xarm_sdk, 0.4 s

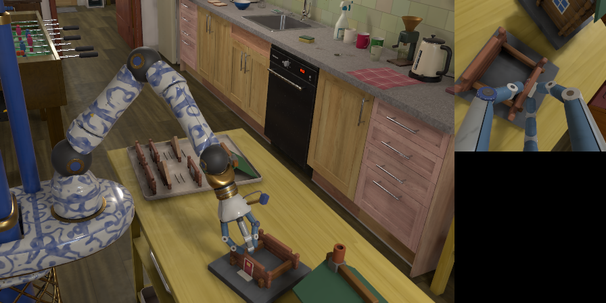R 440 -377 103, 22 -46 -86, -92 -38 -3, 25, tips 0 -21 146, 17 11 146, -17 11 146. Base. Camera -30 -1207 900, 38 79 -47, 91 -41 4
arm.set_servo_cartesian([439.9, -376.8, 102.6, -177.9, -30.2, -68.6])
arm.set_gripper_position(150)
arm.move_thumb(0.0, -21.4, 146.4)
arm.move_index(17.0, 10.7, 145.6)
arm.move_middle(-16.6, 11.2, 145.8)
base.move(0.0, 0.0, 0.0)

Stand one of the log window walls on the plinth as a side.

arm.set_servo_cartesian([446.3, -302.3, 125.9, -180.8, -22.4, -54.5])
arm.set_gripper_position(162)
arm.move_thumb(0.0, -21.3, 146.5)
arm.move_index(18.7, 10.7, 146.2)
arm.move_middle(-18.9, 10.6, 146.4)
base.move(0.0, 0.1, 0.0)
